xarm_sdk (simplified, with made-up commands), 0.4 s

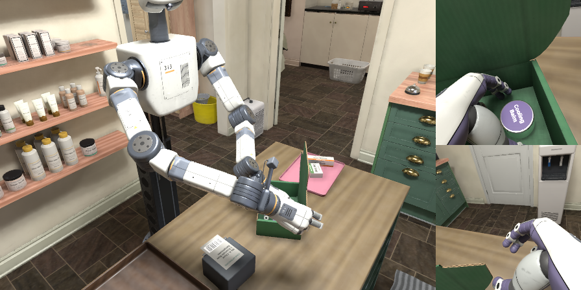R 774 -140 188, -1 71 -71, 100 2 0, 46, tips 14 16 124, 24 78 125, 6 77 125, -10 40 66, -22 39 59. L 649 -45 23, 33 -28 -90, -76 -65 -8, 81, tips 15 2 125, 24 -95 126, 7 -95 126, -10 -41 62, -22 -40 56. Base. Camera 1027 -797 820, -57 65 -50, 76 64 -4
right.set_servo_cartesian([774.2, -140.3, 188.4, -179.9, -44.9, 91.0])
right.set_gripper_position(412)
right.move_thumb(14.4, 15.8, 124.2)
right.move_index(23.8, 77.7, 124.9)
right.move_middle(5.8, 76.8, 124.9)
right.move_ring(-9.6, 39.9, 65.7)
right.move_little(-21.6, 38.6, 59.1)
left.set_servo_cartesian([649.0, -44.5, 23.4, -175.2, -24.8, -51.7])
left.set_gripper_position(720)
left.move_thumb(15.1, 1.7, 124.6)
left.move_index(24.4, -94.6, 125.7)
left.move_middle(6.7, -94.6, 125.7)
left.move_ring(-9.7, -40.7, 61.8)
left.move_little(-21.6, -39.5, 55.6)
base.move(0.0, 0.0, 0.0)

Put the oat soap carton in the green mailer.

right.set_servo_cartesian([774.3, -140.3, 188.3, -179.9, -44.9, 91.0])
right.set_gripper_position(410)
right.move_thumb(14.5, 15.9, 124.2)
right.move_index(23.9, 77.2, 124.8)
right.move_ring(-9.7, 39.9, 65.6)
right.move_little(-21.5, 38.6, 59.1)
left.set_servo_cartesian([648.1, -44.6, 35.4, -175.2, -24.9, -51.7])
left.set_gripper_position(716)
left.move_thumb(14.9, 1.3, 124.6)
left.move_index(23.4, -94.2, 125.7)
left.move_middle(6.6, -95.2, 125.7)
left.move_ring(-9.7, -40.2, 66.0)
left.move_little(-20.8, -39.1, 59.2)
